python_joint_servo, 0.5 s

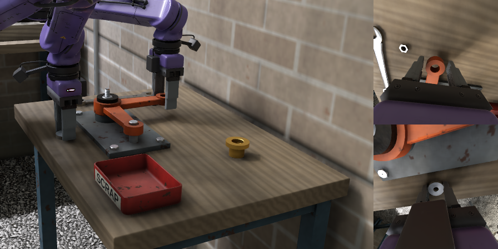R joints 126 27 54 128 -55 -69 101, 346 -71 14, 0 0 -100, 7 -100 0, 38. L joints 92 -1 85 46 -51 -108 -95, 607 -14 41, 0 1 -100, 7 -100 -1, 58. Torso joints 684. Base. Camera 103 -1148 450, 42 84 -35, 90 -43 5
right.servo_j([2.191, 0.478, 0.946, 2.242, -0.954, -1.197, 1.769])
right.gripper.move(0.038)
left.servo_j([1.610, -0.022, 1.491, 0.805, -0.888, -1.878, -1.650])
left.gripper.move(0.058)
torso.move(0.684)
base.move(0.000, 0.000, 0.000)

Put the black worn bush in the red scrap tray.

right.servo_j([2.191, 0.479, 0.946, 2.242, -0.955, -1.196, 1.769])
right.gripper.move(0.072)
left.servo_j([1.611, -0.014, 1.491, 0.816, -0.887, -1.872, -1.649])
left.gripper.move(0.005)
